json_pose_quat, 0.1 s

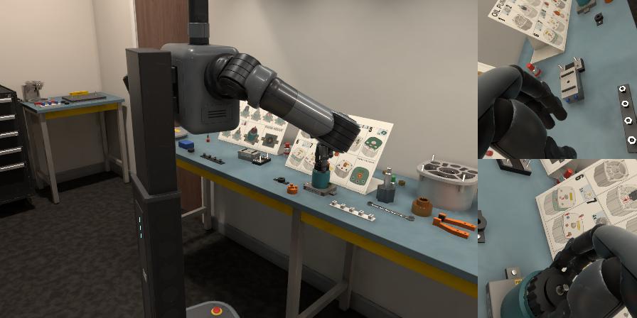R 544 -23 926, -1 0 -100, 43 90 0, 48, tips 17 14 124, 26 79 125, 6 78 125, -14 43 56. L 297 595 1038, -1 0 -100, -70 71 1, 32, tips 16 -23 124, 26 -70 125, 6 -71 125, -13 -40 66. Base. Camera -371 -1119 1443, 42 84 -34, 90 -44 1
{"right": {"position": [0.544, -0.023, 0.926], "rotation": [0.004, -0.218, -0.976, 0.001], "gripper": 0.048, "thumb": [0.017, 0.014, 0.124], "index": [0.026, 0.079, 0.125], "middle": [0.006, 0.078, 0.125], "ring": [-0.014, 0.043, 0.056]}, "left": {"position": [0.297, 0.595, 1.038], "rotation": [0.002, 0.380, -0.925, -0.002], "gripper": 0.032, "thumb": [0.016, -0.023, 0.124], "index": [0.026, -0.070, 0.125], "middle": [0.006, -0.071, 0.125], "ring": [-0.013, -0.040, 0.066]}, "base": [0.000, 0.000, 0.000]}

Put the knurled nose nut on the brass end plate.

{"right": {"position": [0.542, -0.021, 0.926], "rotation": [0.004, -0.420, -0.907, 0.000], "gripper": 0.033, "thumb": [0.020, 0.037, 0.120], "index": [0.025, 0.067, 0.124], "middle": [0.005, 0.066, 0.122], "ring": [-0.013, 0.043, 0.056]}, "left": {"position": [0.296, 0.595, 1.038], "index": [0.026, -0.071, 0.124], "middle": [0.006, -0.070, 0.124]}}
